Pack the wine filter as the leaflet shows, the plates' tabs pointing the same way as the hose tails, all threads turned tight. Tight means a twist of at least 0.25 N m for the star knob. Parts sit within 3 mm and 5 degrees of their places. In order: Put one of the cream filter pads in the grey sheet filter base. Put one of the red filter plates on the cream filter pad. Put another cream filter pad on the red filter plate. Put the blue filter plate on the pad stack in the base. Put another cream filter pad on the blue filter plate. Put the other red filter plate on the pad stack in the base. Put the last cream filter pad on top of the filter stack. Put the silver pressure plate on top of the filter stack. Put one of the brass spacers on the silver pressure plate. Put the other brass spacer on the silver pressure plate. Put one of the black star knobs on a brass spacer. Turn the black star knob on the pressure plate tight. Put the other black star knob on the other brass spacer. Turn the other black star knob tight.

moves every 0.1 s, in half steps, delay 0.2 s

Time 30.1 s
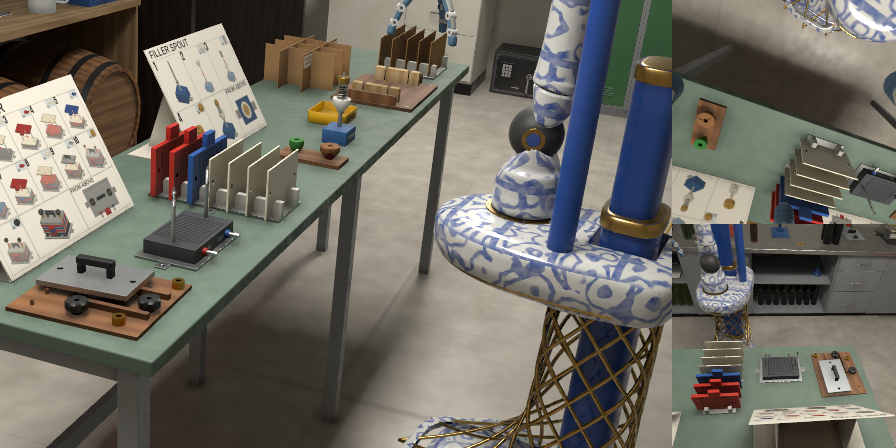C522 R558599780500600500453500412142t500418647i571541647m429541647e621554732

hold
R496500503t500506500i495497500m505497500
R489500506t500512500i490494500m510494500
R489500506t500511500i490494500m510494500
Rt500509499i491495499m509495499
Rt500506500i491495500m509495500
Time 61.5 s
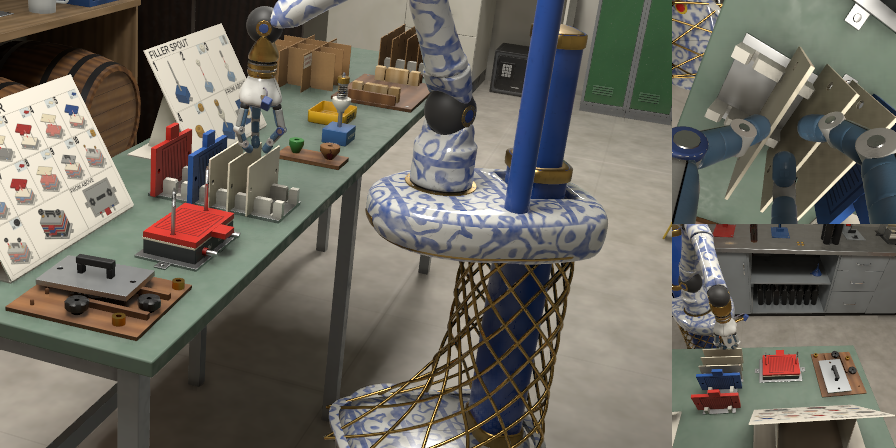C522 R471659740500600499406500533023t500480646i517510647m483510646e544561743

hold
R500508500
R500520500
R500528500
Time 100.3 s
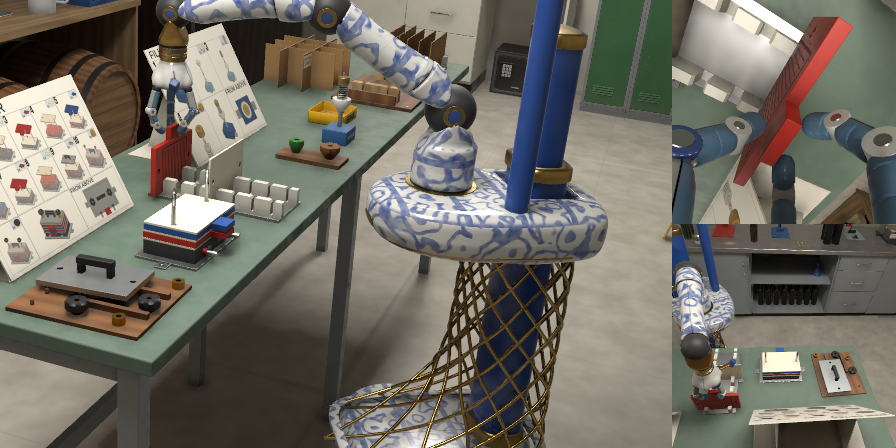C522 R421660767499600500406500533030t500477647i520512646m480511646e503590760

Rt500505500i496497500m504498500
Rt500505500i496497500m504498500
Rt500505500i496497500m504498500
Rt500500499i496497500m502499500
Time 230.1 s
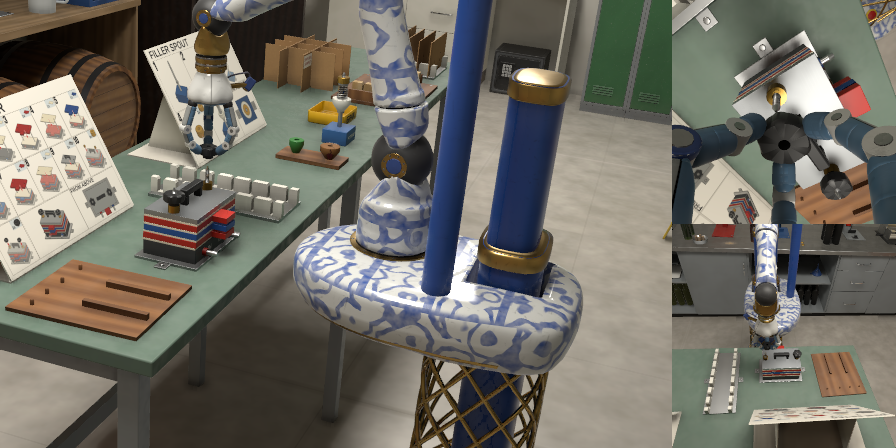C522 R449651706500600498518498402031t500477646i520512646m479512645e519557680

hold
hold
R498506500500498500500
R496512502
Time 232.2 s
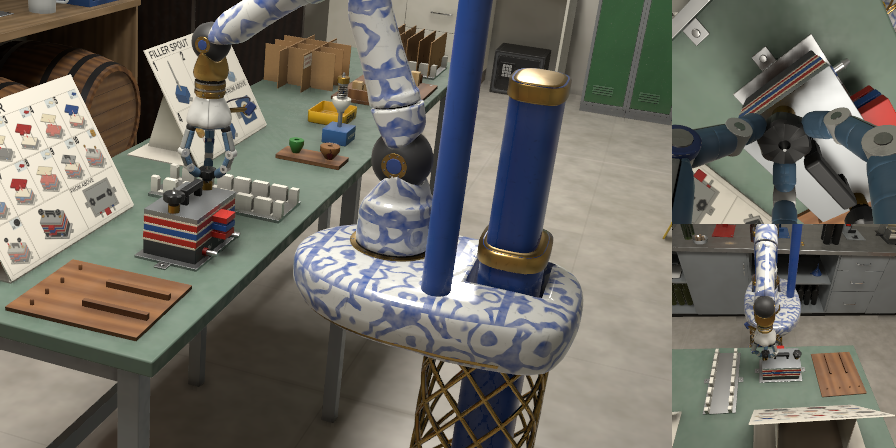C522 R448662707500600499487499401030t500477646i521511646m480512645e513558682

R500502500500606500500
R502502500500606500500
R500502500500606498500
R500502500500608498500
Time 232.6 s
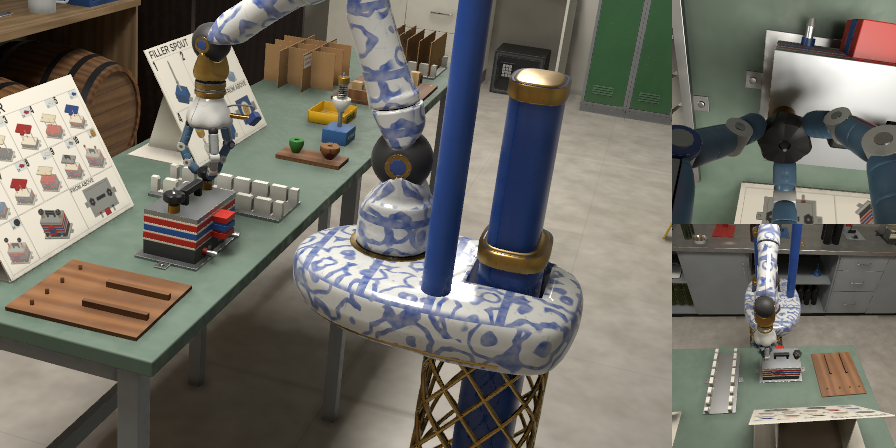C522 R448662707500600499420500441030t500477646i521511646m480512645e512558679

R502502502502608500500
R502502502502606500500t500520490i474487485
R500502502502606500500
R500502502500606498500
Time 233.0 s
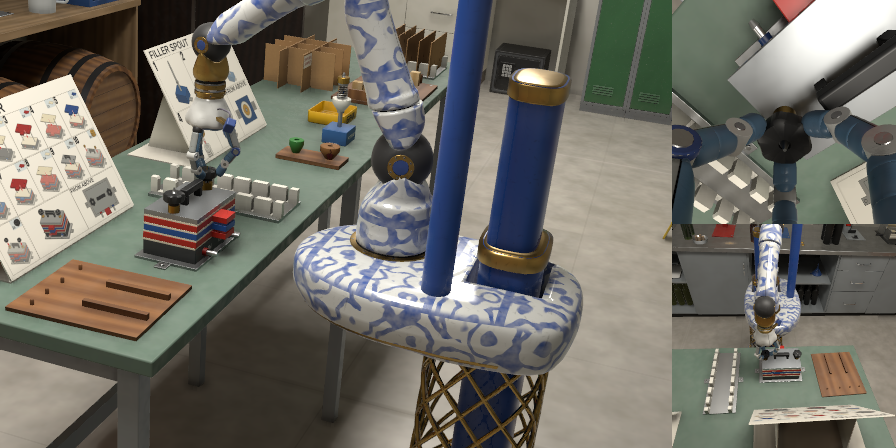C522 R448662707500600499402500518030t500477646i521511646m480512645e511559677

R502502502500606498500
R502502502502608500500
R502502502502608500500m521484487
R502502502502606498500
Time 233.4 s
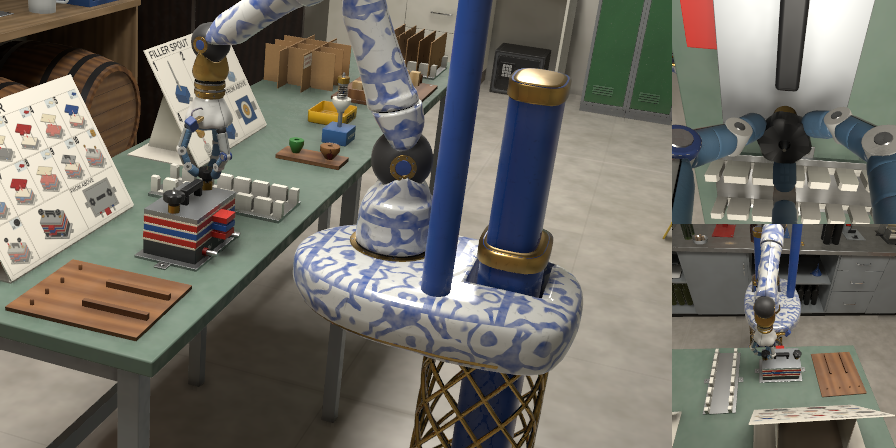C522 R448662707500600499446501584030t500477646i521511646m480512645e511559675

R502502502502606498500
R502502502502606500500e490504482
R502502502500608500500
R502502502500608498500
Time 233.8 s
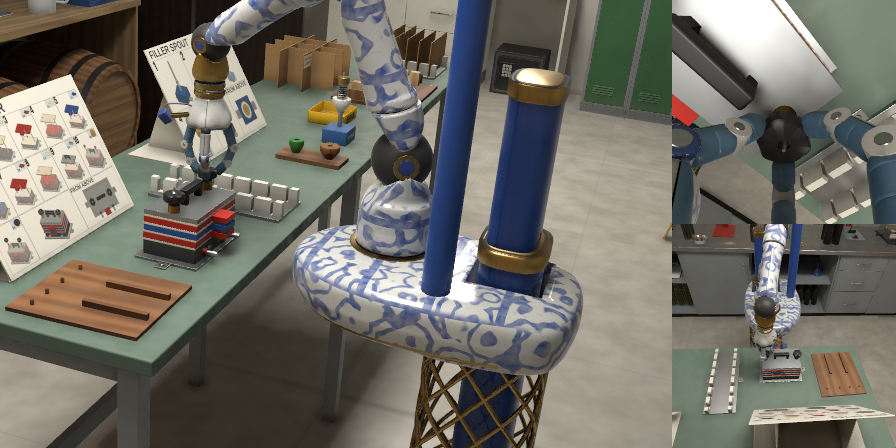C522 R448662707500600499523501597030t500477646i520511646m479511645e509559673

R502502502502606498500
R502500502502606498500
R502500502502606498500
R502502502502606500500
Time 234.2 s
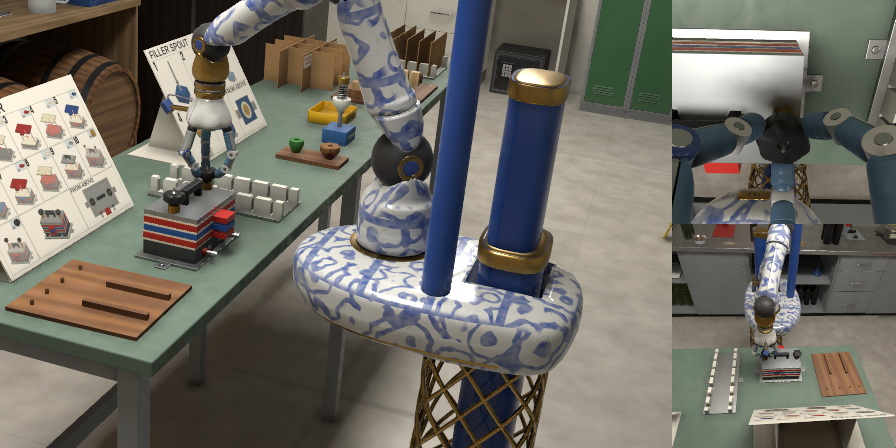C522 R448662707500600499587500550030t500477646i520511646m479511645e508560669

R502500502502606500500
R502500502500600498500
R502500500500562498500i476487487m524486486
hold
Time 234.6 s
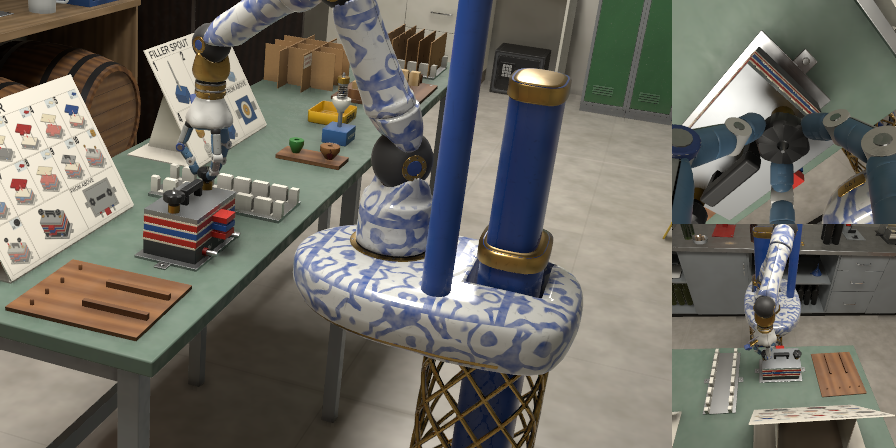C522 R448662707500600499596499473030t500477646i519511645m478511645e506561665

Rt500518492i479488489m521488489
Rt500520491i478487487m523487487
Rt500516493i482489490m519489490
Rt500505498i493496497m507496497
R502496502t500499500i500501500m499500500
R502488502t500499500i501501500
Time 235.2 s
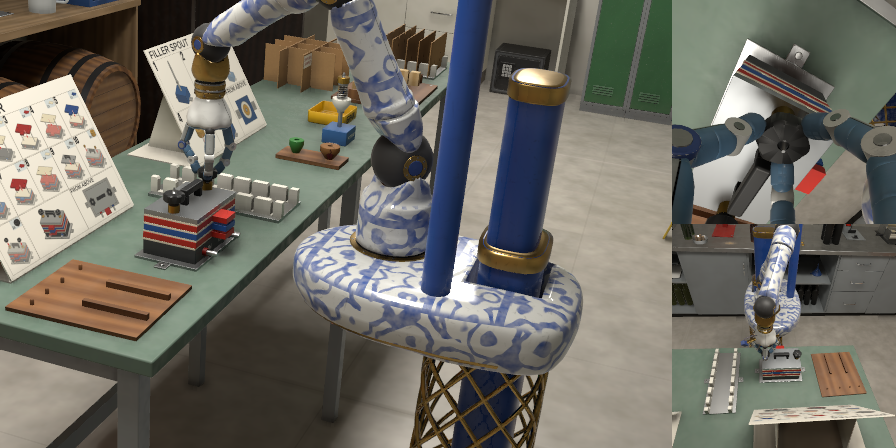C522 R448662707501600499593499464031t500476646i520511646m478511646e505561665

R500480502500492500500t500499500i501501500m499501500
R500484500500452500500i502501500
R500494498498408500500t500499500i503501500
R500500500498388500500t500498500i503501500m500501500
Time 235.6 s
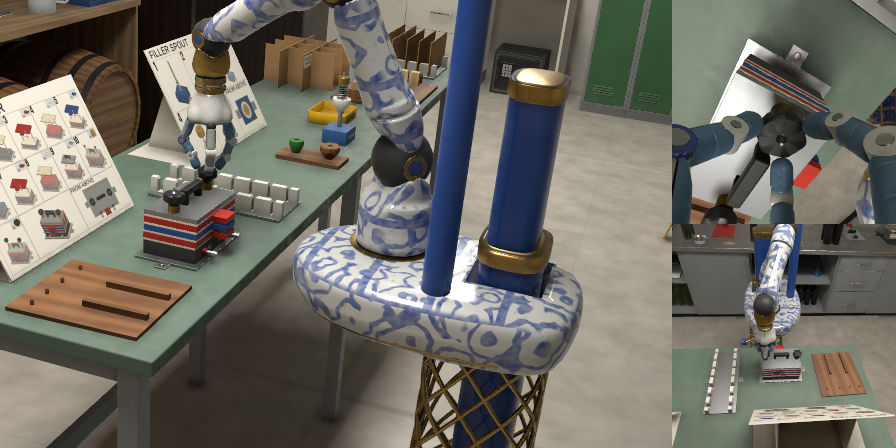C522 R449659707501600499598499480035t500474646i521513646m476512646e507560666

R500500500498384502500i502501500m499502500
R500500500498386502500t500498500
R500500500500386500500
R498498500500386500500m500501501
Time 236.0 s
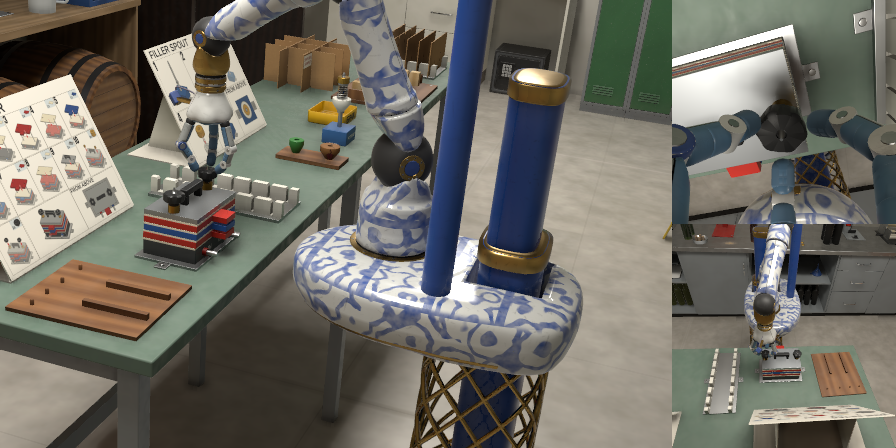C522 R449659707501600499578500562039t500472646i524514646m476514646e510559670

R500498500498386500500
R500500500498386500500i501500500
R500500500498386500500
R500500500498386500500
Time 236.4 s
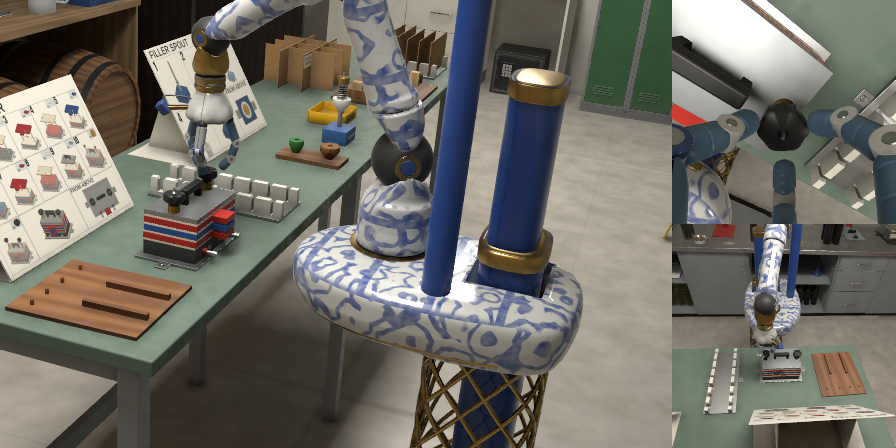C522 R448659707501600499502501600040t500472646i524514646m475515647e511559673

R500500500498386500500
R500500500498386500500
R500500500498386500500
R500500500498386500500
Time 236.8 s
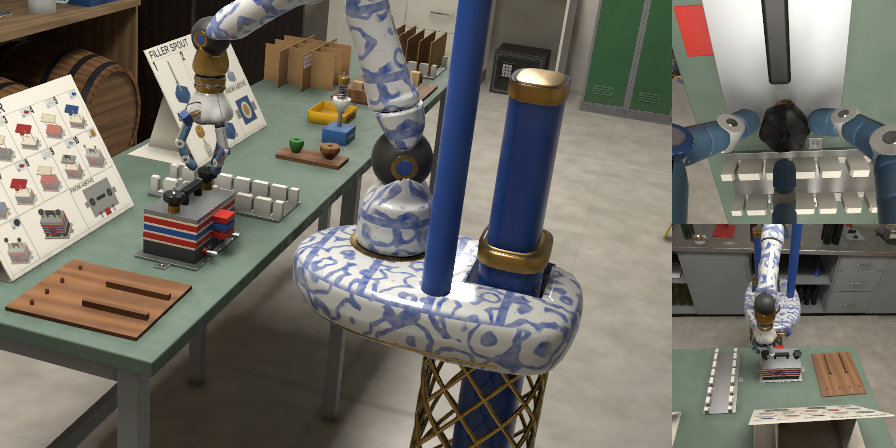C522 R448659707501600499424501565041t500472646i525514646m476515647e512558676

R500500500498386500500e500500502
R500500500498386502500
R500500500498386500500
R500500500498386500500
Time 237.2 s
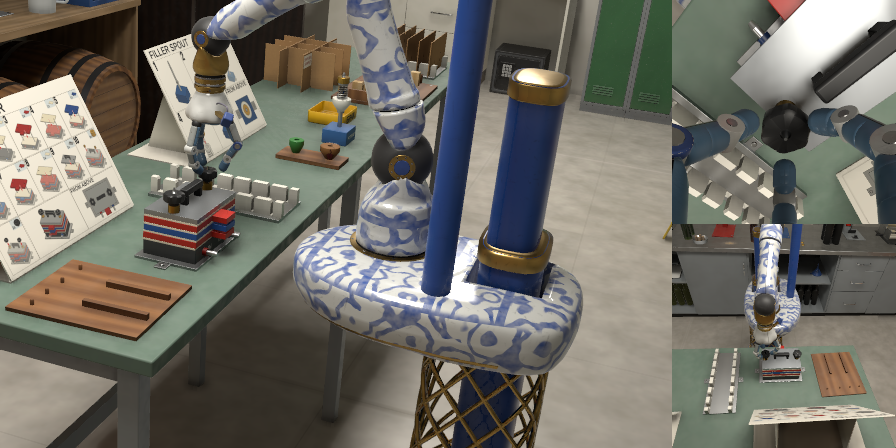C522 R448659707500600499402500482041t500472646i525514646m476515647e513558677

R500500500498386500500
R502500500500386502500
R500500500500386502500
R500498500498386500500
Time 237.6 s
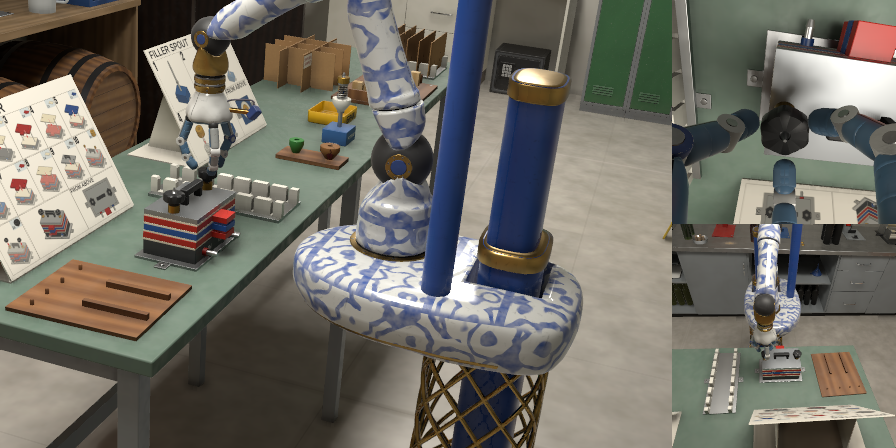C522 R449659707501600499452499413041t500472646i525514646m476515647e514558679

R500500500498394500500
R500506500500436502500
R500510500500480500500
R500506500500496500500
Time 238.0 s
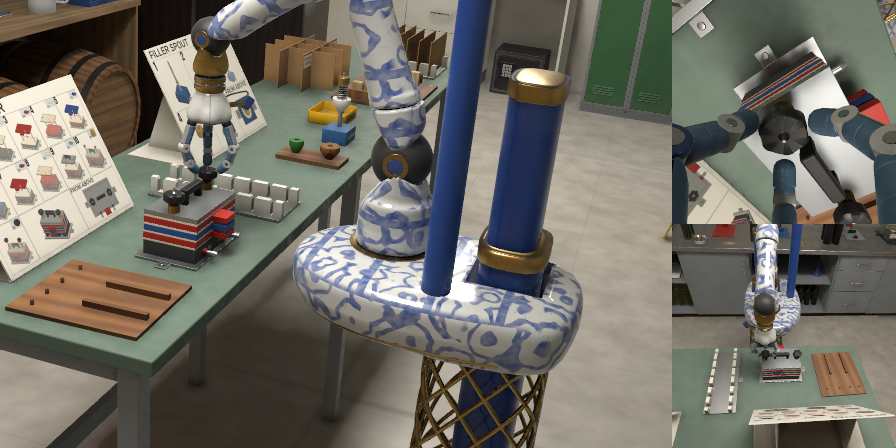C522 R449660707501600499521499402041t500472646i525514646m476515647e514558681

hold
hold
R500504500t500502501i498499501m503498500
R500508500500504500500t500504501i496498501m505497500
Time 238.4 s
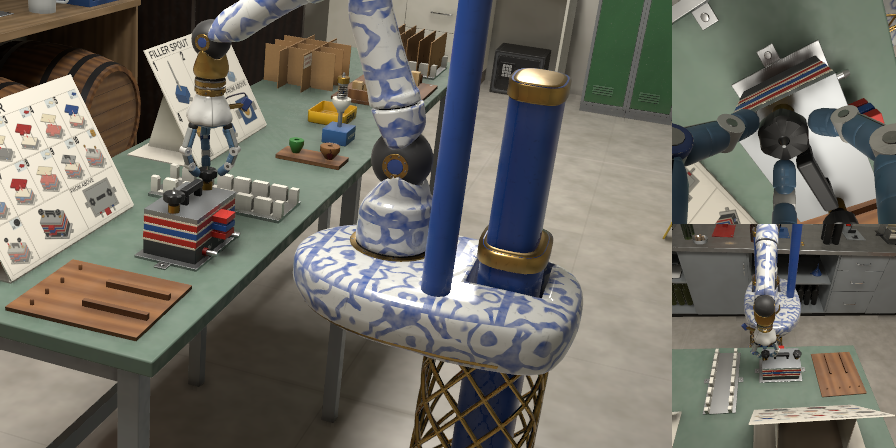C522 R449661707501600499523499403041t500472646i525514646m476515647e513558681

R500504500500518500500t500505500i496498500
R500500500500532500500t500506500i495497500m500499500
R502500500500536500500t500502499i498499499m502498499
R502502500500538498500t500509496i488494494m512492494
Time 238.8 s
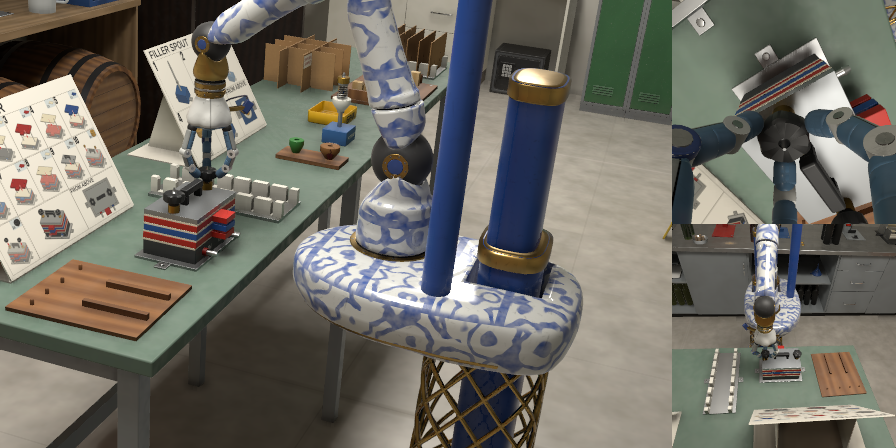C522 R448662707500600499510499401034t500476647i522512647m478514647e513558681

R500502500500538498500t500515493i480490490m521487489
R500504500502542500500t500516493i480490490m521487489
R500502500502566500500
R500502500500592500500i479491490m521487489
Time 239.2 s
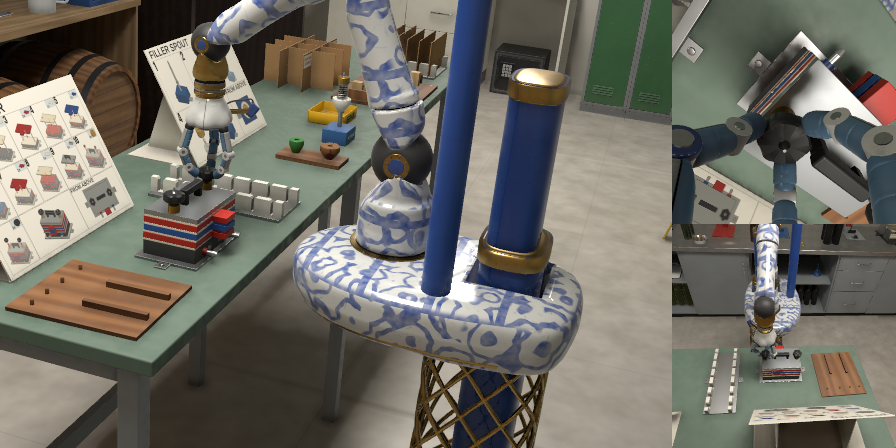C522 R448662707501600499480499402031t500477646i521511646m480513646e513558680

R500502500500602500500t500518492i476489488m523485487
R500502500502606498500t500520491i474488486m525484485
R500502502502606498500t500521490i473487485m526483484
R500502502500604500500e494502486
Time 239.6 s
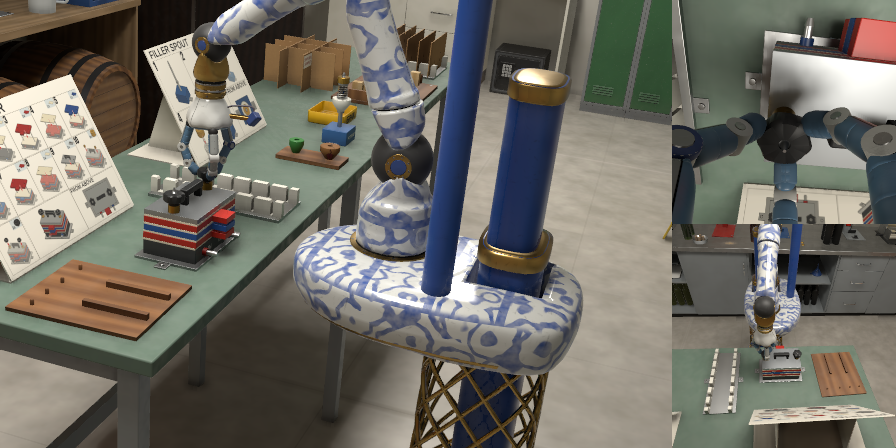C522 R448662707501600499418500443030t500477646i521511646m480513646e512559679

R500502502500604500500i472488484
R500502502502606498500
R500502502502606498500
R500502502502606500500
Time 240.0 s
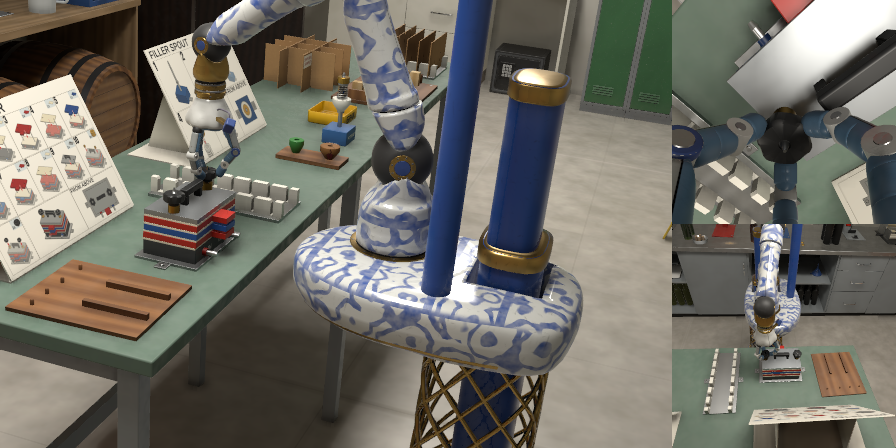C522 R448662707501600499402501520030t500478646i521511646m480513646e511559676

R502500502502604500500
R502500502502604500500
R502502504500606498500
R502502504500606498500
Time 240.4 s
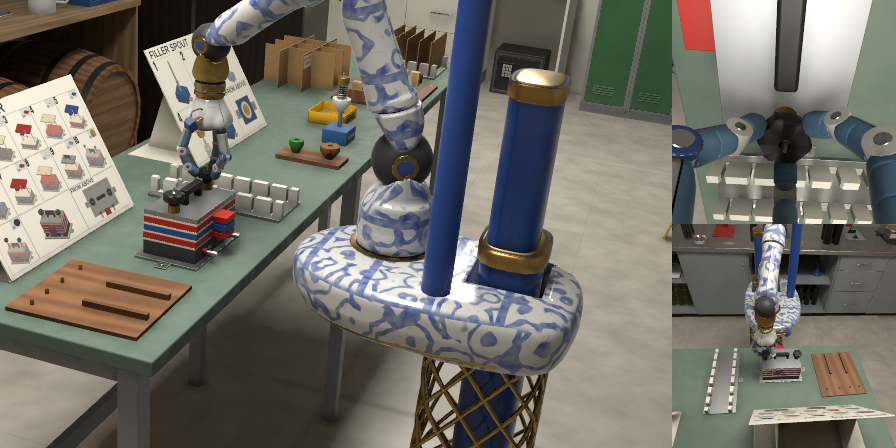C522 R448662707500600499447501584030t500477646i521511646m480513646e510559674

R502500504502604498500
R502500502502604500500
R502500502502604500500i472489485m525482484
R504500502502604498500e488504478
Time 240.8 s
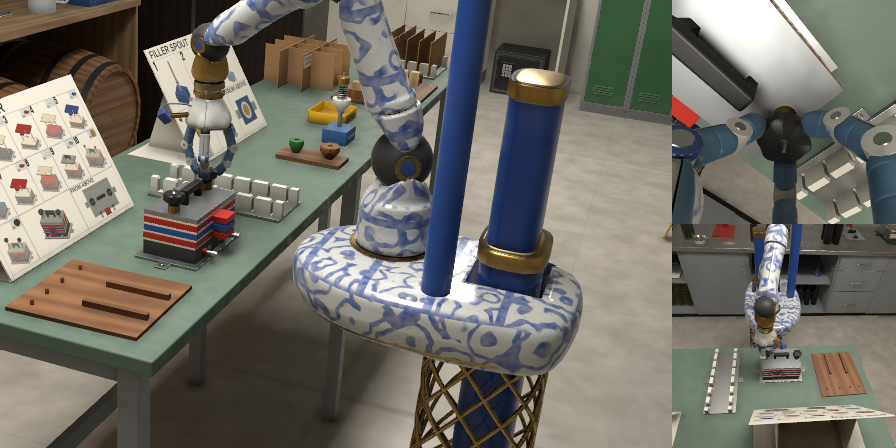C522 R448662707500600499525501597030t500477646i521510646m480512646e509560672

R504500502502606498500
R504500502502606500500
R504500502502606500500
R504500502502604498500
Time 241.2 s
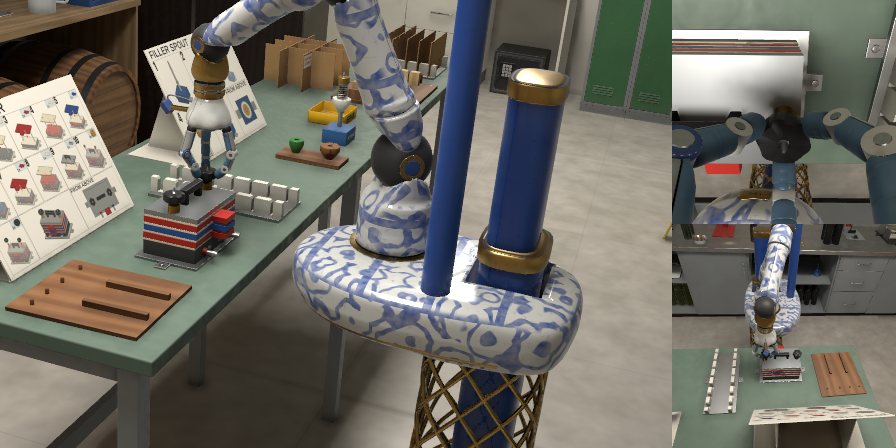C522 R448662707500600499587500549030t500477646i520511646m479512646e507560667

R502500502500604498500
R502500502500598500500i474489486m527485484
R502500500502560500500
R502500500502520498500
